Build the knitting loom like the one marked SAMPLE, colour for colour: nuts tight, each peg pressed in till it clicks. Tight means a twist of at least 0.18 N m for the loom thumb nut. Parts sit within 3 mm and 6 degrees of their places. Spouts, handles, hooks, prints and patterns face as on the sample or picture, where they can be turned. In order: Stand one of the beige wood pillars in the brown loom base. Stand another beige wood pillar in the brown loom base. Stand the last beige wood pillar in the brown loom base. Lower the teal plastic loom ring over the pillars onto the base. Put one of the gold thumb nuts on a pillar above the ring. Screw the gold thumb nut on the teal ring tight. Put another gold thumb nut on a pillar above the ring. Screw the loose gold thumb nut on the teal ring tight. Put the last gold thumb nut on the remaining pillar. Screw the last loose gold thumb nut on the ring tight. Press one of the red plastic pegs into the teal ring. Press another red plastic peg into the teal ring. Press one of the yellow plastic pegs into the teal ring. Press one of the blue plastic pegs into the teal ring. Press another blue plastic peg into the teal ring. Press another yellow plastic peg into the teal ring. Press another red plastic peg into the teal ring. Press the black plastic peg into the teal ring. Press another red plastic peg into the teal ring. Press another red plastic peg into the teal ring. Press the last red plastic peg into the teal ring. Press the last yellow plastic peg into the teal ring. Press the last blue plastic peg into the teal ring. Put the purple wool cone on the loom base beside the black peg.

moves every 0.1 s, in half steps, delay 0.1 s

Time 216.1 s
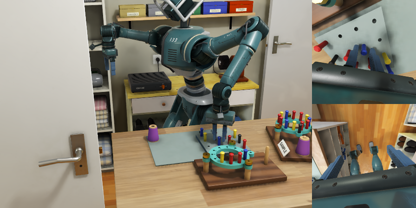C521 R433612663500600500460500592110e431566738 L561658549501600501410501545027e599547581

L500500500
hold
hold
hold
L500484500
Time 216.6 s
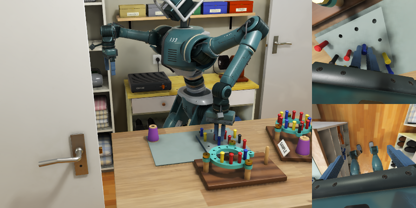C521 R433612663500600500460500592110e431566738 L561658549502600500410501544013e599547581

L500464498
L498438492500496500500
L494424482502492500500
L488422458502486500500
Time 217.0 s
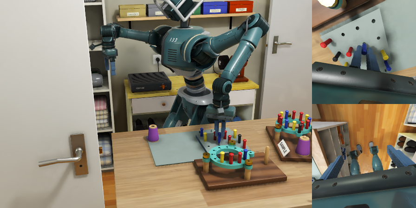C521 R433612663500600500460500592110e431566738 L561651548502600500410502543013e601544585

L482434434500480502500e500508492
L478456414500478500500
L476478402500478500500
L474490398500478500500
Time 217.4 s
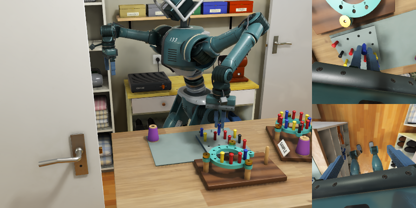C521 R433612663500600500460500592110e431566738 L558637535501600500405501531013e601544584

L472494396498476500500
L472494396498476500500
L474494396498478500500
L474494402498478500500
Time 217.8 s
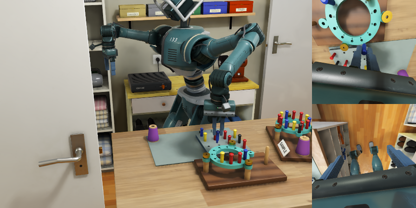C521 R433612663500600500460500592110e431566738 L552636514502600501401501515013e592554572

L478500414498480500500
L486512442498486498500
L494524470
L498518488498498500500
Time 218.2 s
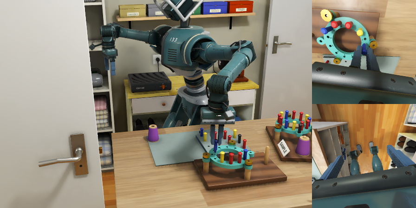C521 R433612663500600500460500592110e431566738 L548636497502600501400502501013e583569562

hold
hold
hold
hold
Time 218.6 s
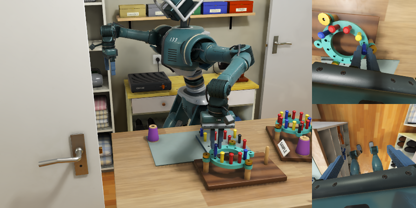C521 R433612663500600500460500592110e431566738 L548639496502600500400502500013e582571561

hold
L500504500
L500510500
L500516500
L500518500
L500518500
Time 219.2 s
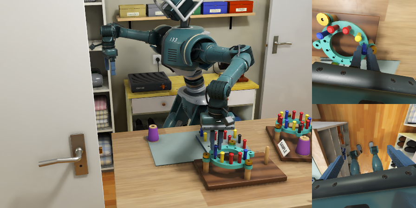C521 R433612663500600500460500592110e431566738 L548640496502600500400502500013e582572561

L500520500
L500522500
L500524500
L500522500
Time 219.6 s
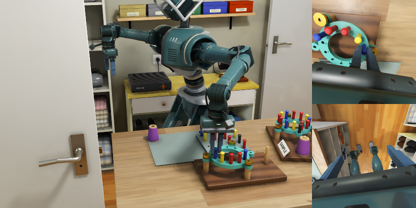C521 R433612663500600500460500592110e431566738 L548643496501600500400501500013e582572561

hold
hold
L500508500
L500502500502500498510
L500500500502500498508
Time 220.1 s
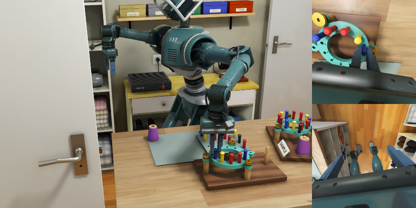C521 R433612663500600500460500592110e431566738 L548644496502600500400502500013e582572561

L500498500500500500500
hold
L500496500
L500484500
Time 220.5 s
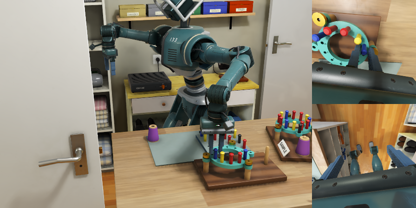C521 R433612663500600500460500592110e431566738 L548644496502600500400502500021e582573561

L500468504500502500500
L500462530500506500500e522462516
L500472560500512500506e534434530
L502494586500518500500
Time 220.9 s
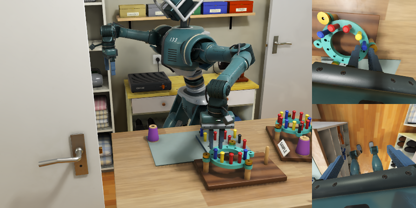C521 R433612663500600500460500592110e431566738 L547638498502600500400502502021e584569562

L502512602502520500500
L500522608502520500500
L500522606502518500500
L500522608500520500500
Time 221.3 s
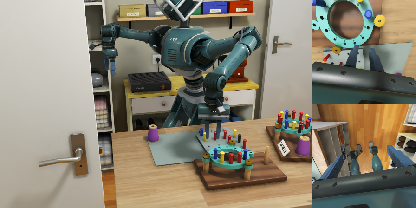C521 R433612663500600500460500592110e431566738 L548639518502600500401502516027e591554571

L500520608500520500500
L500520606502520500500
L500522604502520500500
L500522598502520502500
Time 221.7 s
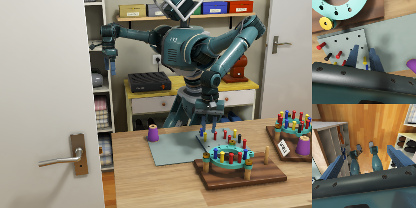C521 R433612663500600500460500592110e431566737 L548643540502600500404502530027e595545579

L500524588502518500500e508484518
L500526558500512500500
L500530530
L500520510
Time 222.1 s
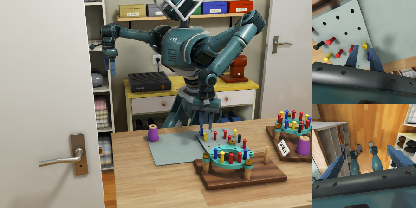C521 R433612663500600500460500592110e431566738 L548648557501600500409501541027e596541583

L500508504502500500500
L500500500
hold
hold
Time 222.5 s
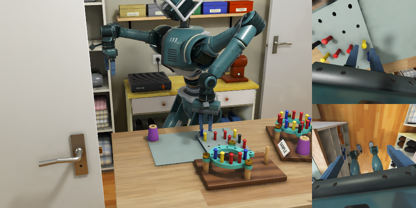C521 R433612663500600500460500592110e431566738 L548650559501600500409501542027e596542581

hold
L500516500
L500530498
L500538498
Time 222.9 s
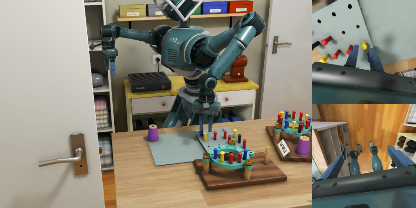C521 R433612663500600500460500592110e431566738 L548653559501600500409501542027e595542581

L498534500
L500522502
hold
hold
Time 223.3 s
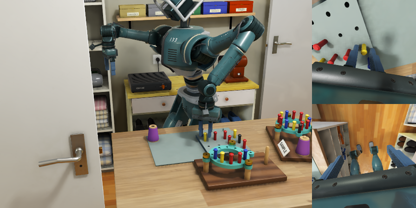C521 R433612663500600500460500592110e431566738 L548658559501600501409501542027e593546577

L500498498500500500472
hold
hold
hold
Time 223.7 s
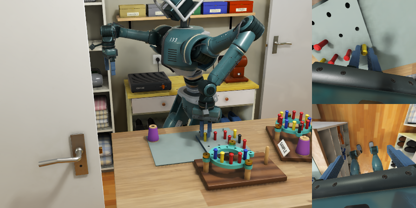C521 R433612663500600500460500592110e431566738 L548658559501600501409501542015e593546577

hold
hold
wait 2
L500484500
L500464500
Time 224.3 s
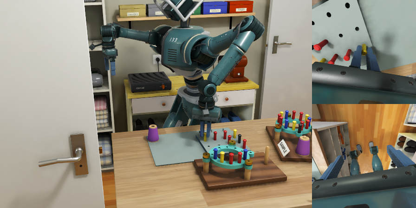C521 R433612663500600500460500592110e431566738 L548658559501600501409501542013e593546577

L504438492
L510422478
L524426452500498500500
L534442428
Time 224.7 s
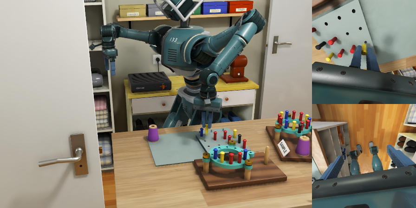C521 R433612663500600500460500592110e431566738 L549647556501600500409501541013e597540584

L542460412500498500500
L546470406500498500500
L548476406e508528484
L546476406500498498500e502530478
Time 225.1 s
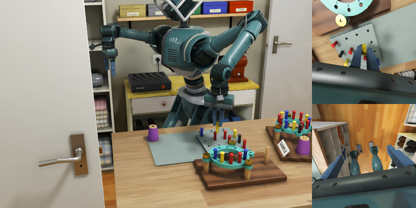C521 R433612663500600500460500592110e431566738 L558636537501600501408501540013e600541586

L546476404498496498500
L546476404
L546478404498498500500
L546484406500498500500
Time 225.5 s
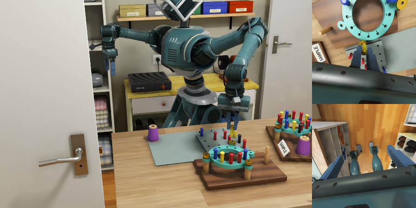C521 R433612663500600500460500592110e431566738 L568631517502600501408501538013e599547580

L540508418
L532534434
L520546460498498498500
L510538482
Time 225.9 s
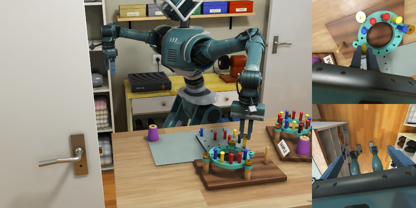C521 R433612663500600500460500592110e431566738 L575634502502600502407501537013e594557572

L502522496
hold
hold
hold
L500502500
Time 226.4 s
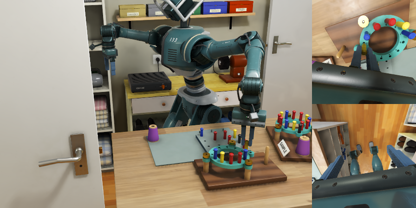C521 R433612663500600500460500592110e431566738 L576638500502600501407502536013e593560570

L500506500
L500512500
L500516500
L500520500
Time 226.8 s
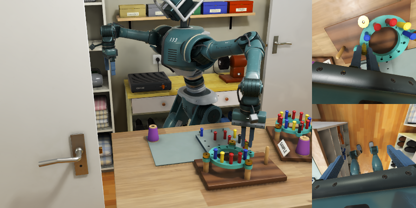C521 R433612663500600500460500592110e431566738 L576640500502600501407502536013e593560569

L500522500
L500522500
L500524500
L500524500
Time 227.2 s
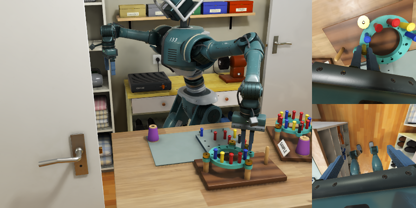C521 R433612663500600500460500592110e431566738 L576642501502600500407502536013e592561569

hold
hold
L500508500
L500502500502500500510
L500500500500500500508
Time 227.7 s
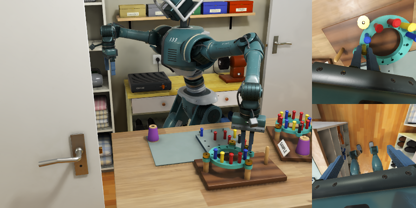C521 R433612663500600500460500592110e431566738 L576643501502600500407502536013e592562569

hold
L500496502500500500500
L500496500
L500484500
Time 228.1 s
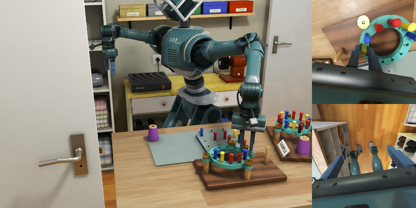C521 R433612663500600500460500592110e431566738 L576643501502600500407502536021e592561569

L502468506
L508468532500502500500
L516482562500504500506e538456546
L522504586500506500500
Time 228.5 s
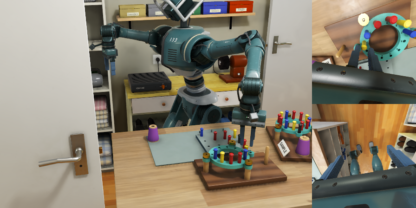C521 R433612663500600500460500592110e431566738 L577639503502600501407502537021e594558571

L524520598
L526530604500504500500
L526532602500506500500
L524532596502506500500
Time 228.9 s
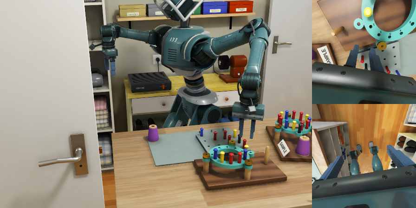C521 R433612663500600500460500592110e431566738 L581640520502600500408502540027e603548584

L520532586502504502500
L514534558
L508532530500502500500
L502520508
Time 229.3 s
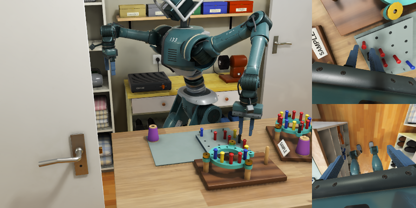C521 R433612663500600500460500592110e431566737 L586648540501600500410501543027e606543592

L500508502
hold
L500500500
L500502498
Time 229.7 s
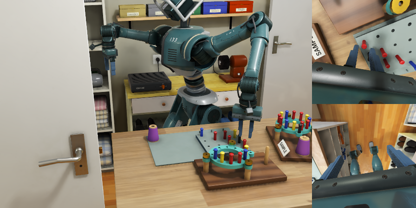C521 R433612663500600500460500592110e431566738 L586650541502600500410501544027e606543591

L500516498
L500530500
L500536500
L500532500
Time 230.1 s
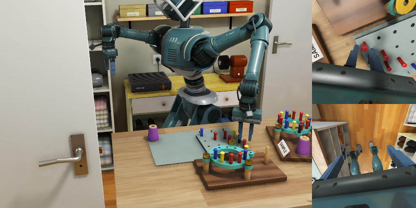C521 R433612663500600500460500592110e431566738 L586655541502600500410501544027e606545590

L500520500e502514492
hold
hold
L500498500500500500472
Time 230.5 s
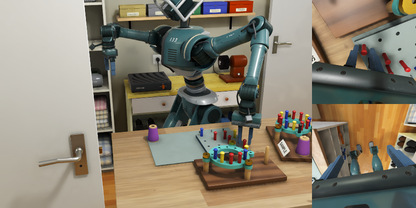C521 R433612663500600500460500592110e431566738 L586658541502600500410501544027e606547587

hold
L500500500
hold
hold
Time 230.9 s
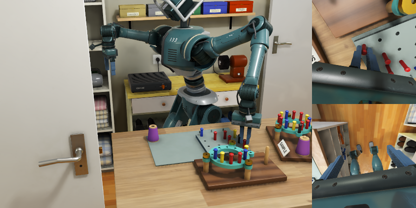C521 R433612663500600500460500592110e431566738 L586658541501600500410501544013e606547588

hold
L500482500
L500460500
L500430500
L494410496
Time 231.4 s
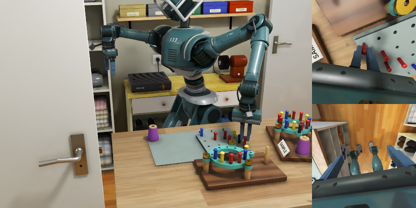C521 R433612663500600500460500592110e431566737 L586652541502600500410501544013e606545590

L478404482
L460412464
L440440442502502500500e480504468
L426472430
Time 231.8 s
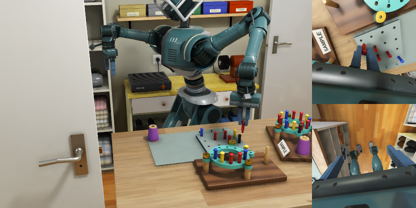C521 R433612663500600500460500592110e431566738 L581633535502600500410502544013e605538595

L418496424
L416506422
L416510422
L418510422498502500500
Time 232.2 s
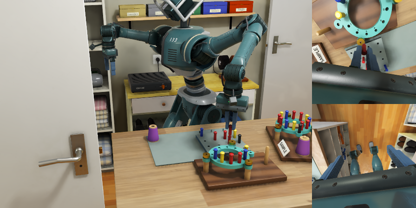C521 R433612663500600500460500592110e431566738 L564633520502600501410501544013e597544581

L420508426
L428512434
L452520454
L474528476
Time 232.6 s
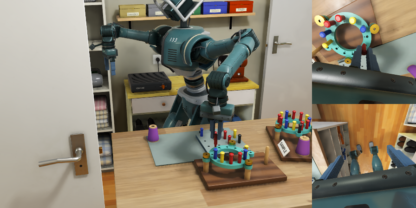C521 R433612663500600500460500592110e431566738 L548635505502600501411502545013e587557567

L490520490
hold
hold
hold
L500502502
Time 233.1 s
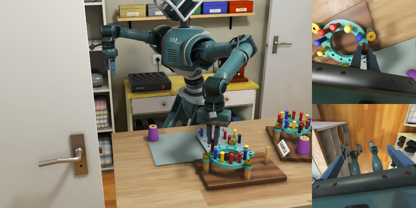C521 R433612663500600500460500592110e431566738 L546639503502600500411502545013e584562564

L500506502
L500510500
L500516500
L502520500
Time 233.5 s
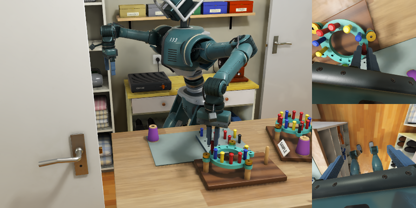C521 R433612663500600500460500592110e431566738 L546640503502600500411502545013e584562564

L500522500
L500522500
L500524500
L500522500
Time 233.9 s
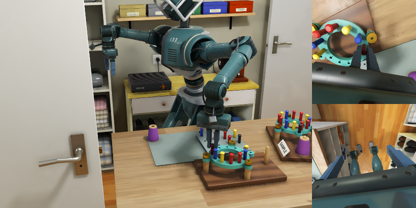C521 R433612663500600500460500592110e431566738 L546643504502600500411502545013e584564563

hold
L500516500
hold
L500514500
L500508500
L500500500502500500510
L500498500502500500508
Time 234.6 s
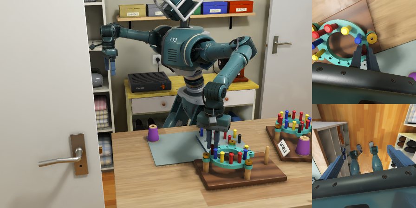C521 R433612663500600500460500592110e431566738 L546644504502600500411502545013e584564563

hold
hold
L500498500
L500484500e506498504
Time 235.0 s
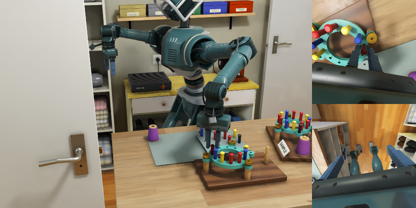C521 R433612663500600500460500592110e431566738 L546643504502600500411502545021e584564563

L504468504
L518464524500502500500
L536472548504502498506
L552492568506502496500
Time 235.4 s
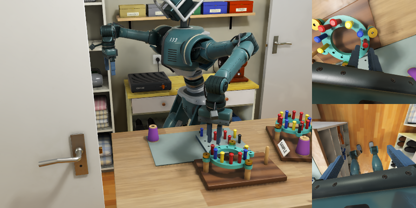C521 R433612663500600500460500592110e431566738 L549638507502600501411502545023e586560565

L562510578506502496500
L564520584506502498500
L564522586506502498500
L564522584508502496500
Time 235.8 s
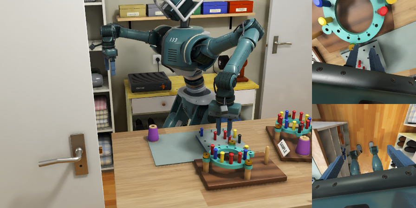C521 R433612663500600500460500592110e431566738 L561639523504600505412502547027e593548575

L566520584508504496500
L564520582506504498500
L562520582506502498500
L560520580506502496500
